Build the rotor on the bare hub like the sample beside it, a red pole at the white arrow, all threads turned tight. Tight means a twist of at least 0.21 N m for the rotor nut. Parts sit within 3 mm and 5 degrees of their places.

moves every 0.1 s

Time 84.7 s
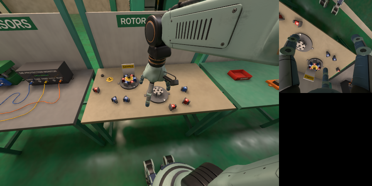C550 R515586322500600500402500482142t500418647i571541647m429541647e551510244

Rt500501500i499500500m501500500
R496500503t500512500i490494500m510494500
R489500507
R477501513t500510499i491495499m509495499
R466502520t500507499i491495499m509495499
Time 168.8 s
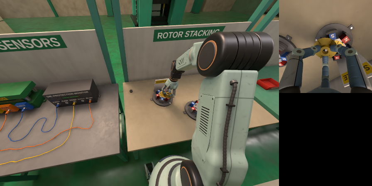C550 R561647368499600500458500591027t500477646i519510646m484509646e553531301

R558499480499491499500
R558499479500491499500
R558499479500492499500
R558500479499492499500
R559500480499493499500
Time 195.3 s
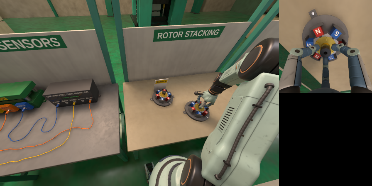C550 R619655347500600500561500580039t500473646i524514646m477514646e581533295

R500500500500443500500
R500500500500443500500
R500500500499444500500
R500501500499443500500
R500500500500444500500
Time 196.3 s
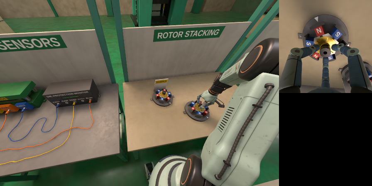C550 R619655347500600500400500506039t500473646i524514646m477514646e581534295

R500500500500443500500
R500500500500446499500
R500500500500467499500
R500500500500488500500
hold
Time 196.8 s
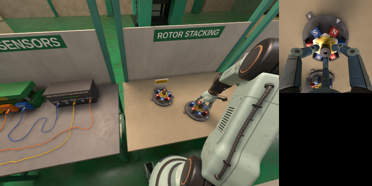C550 R620655347500600500422500438039t500473646i524514646m477514646e581534295

hold
R500500500500502500500t500504500i496498500m504497500
R500500500500504500500
R500500500500505500500t500504500
R500500500500507500500t500504500i496498500m504498500
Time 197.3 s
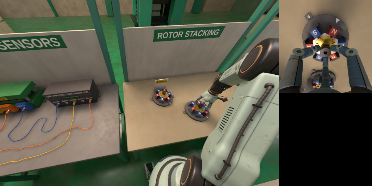C550 R620655347500600500419500442031t500476646i520512646m480511646e581534295

R500500500500510500500t500505500m504498500
R500500500500513500500t500499500i501500500m504498500
R500500500500520500500t500502499i497499499m503498499
R500500500500529500500t500506497i491496496m507495496
R500500500500540500500
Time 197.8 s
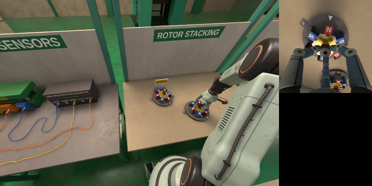C550 R620655347500600500404500472027t500478646i519511646m483512647e581534295

R500500500500550500500i494496498
R500500500500554500500t500506498i494496497m507494496
R500500500500555500500t500507497i492495496m508493495
R500500499500555500500t500509497i491494496m509492495
R500499499500554500500t500510496i490494495m511491494
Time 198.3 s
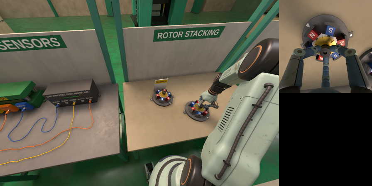C550 R619655347500600500424500565026t500479646i518510646m483511646e581534295

R500499499501556500500t500511496i489493495m512490494
R500500499501555500500t500510496m512490493
R500499499500555501500
R500499499500555501500
R499500499500556500500
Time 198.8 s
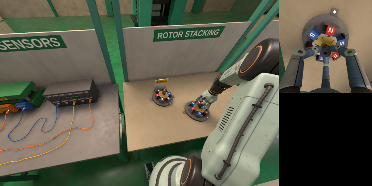C550 R620655347500600500518500598025t500479646i518511646m483512646e581534295

R499500499500556500500
R499499499500556500500
R499499499500555500500
R499500500501555500500
R499500500501555500500
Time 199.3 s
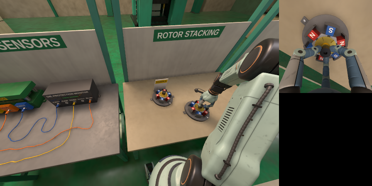C550 R620655347500600500594500533025t500479646i518511646m484512646e581534295

R499499500500555500500
R499500500500556500500
R499500500500556500500
R499499500500555500500i489492494m511489493
R499500500500556500500
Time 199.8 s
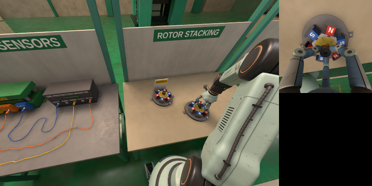C550 R620655347500600500576500435025t500479646i518510646m484512646e581534295

R499500500500556500500
R499499500500556500500
R500499501500556500500
R500500501500555500500
R500500500500552500500
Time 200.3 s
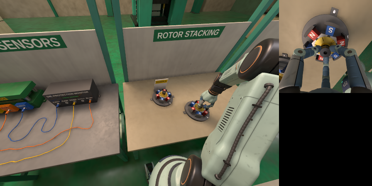C550 R620655347500600500482500402025t500479646i518510646m484511646e581534296

R500499500500532500500m510488494
R500499500500511500500
Rt500507497i493496497m506491496
hold
Rt500508497m507492496
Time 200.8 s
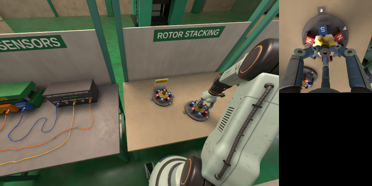C550 R620655347500600500454500411026t500478646i518510646m483511646e581534295

hold
R500500501500498500500t500504498i497497498m504496498
R500500501500496500500t500499500i500499500m500499500
R500500500500490500500t500498500i502501500m498501500
R500500500500483500500t500496500i503502500m496502500
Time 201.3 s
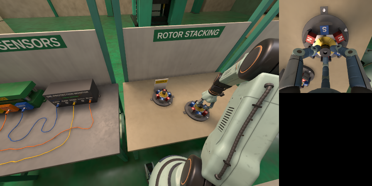C550 R620655347500600500465500406030t500477646i519512646m481511647e581534296

R500500500500471500500t500496500i504501500
R500500500500456500500
R500500500500446500500m497501500
R500500500500444500500i501501500
R500500500500443500500
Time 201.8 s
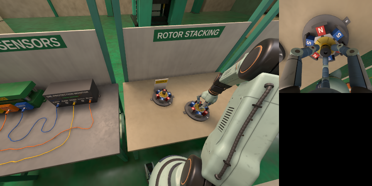C550 R620655347500600500551500414037t500473646i523513646m477513647e581534295

R500500500500443500500i501501500
R500500500500442500500
R500500500500443500500
R500500500500443500500
R500500500500443500500
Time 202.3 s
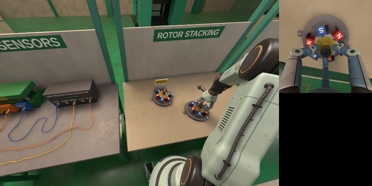C550 R619655347500600500600500505038t500473646i524514646m477513647e581534295

R500500500500443500500
R500500500500443500500
R500500500500442500500
R500500500500442500500
R500500500499444500500
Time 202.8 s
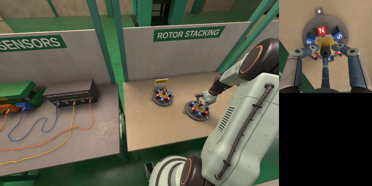C550 R619655347499600500543500590038t500473646i524514646m477513647e581534295

R500500500499443499500
R500500500500442500500
R500500500500442500500
R500500500500444500500
R500500500500443500500
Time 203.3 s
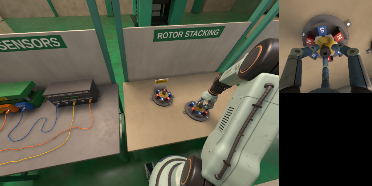C550 R619655347500600500441500581038t500473646i524514646m477513647e581534296

R500500500500443500500
R500500500500443500500
R500500500500444500500
R500500500500443499500
R500500500500443499500
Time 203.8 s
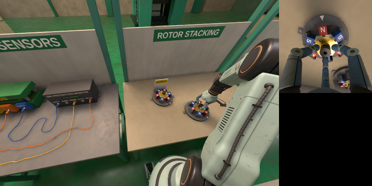C550 R620655347500600500401500485038t500473646i524514646m477513647e581534295

R500500500499443500500
R500500500499456500500
R500500500500478500500
hold
hold
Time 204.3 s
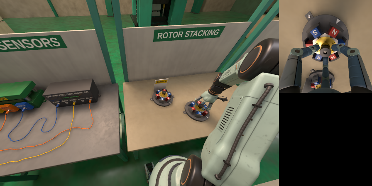C550 R620655347500600500421500439038t500473646i524514646m477513647e581534296

R500500500500502500500t500505500i496498500m504497500
R500500500500504500500
R500500500500505500500t500505500i496498500m504497500
R500500500500507500500t500499500i496498500m505498500
R500500500500510500500t500499500i496498500m505498500
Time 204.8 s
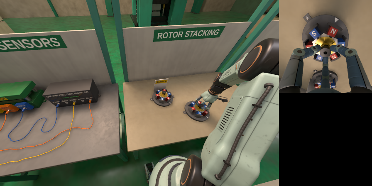C550 R620655347500600500415500447029t500476647i519511647m481511647e581534296

R500500500500513500500t500501500i500499500m501500500
R500500500500520500500t500506498i495497497m506496497
R500500500500528500500t500510496i489494495m511493494
R500500500500539500500t500512495i486493493m514491492
R500500500501550500500m513491493
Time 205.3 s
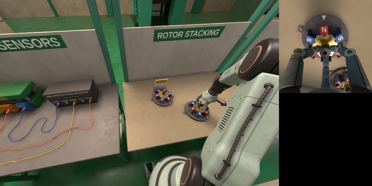C550 R619655347500600500400500499025t500479646i518510646m484511646e581534296

R500500500501555500500i488494494
R500500500500555500500t500510496m511490493
R500500500500555500500
R500500500500555500500
R500500499500555500500
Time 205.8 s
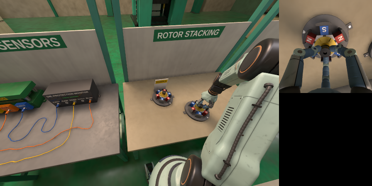C550 R619656347500600500449500586025t500479646i518510646m484511646e581534296

R500500499500554500500
R500500499500555500500
R500500499501555500500
R500499499501555500500
R500499499500556501500
